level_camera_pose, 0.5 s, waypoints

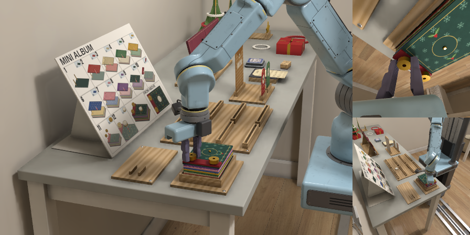R 33 614 1281, 0 100 0, 77 0 64, 23. Camera 683, -1 38 93, 100 2 0
R508653570500600500577500564023

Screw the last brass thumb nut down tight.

R509654567500600499593500464018
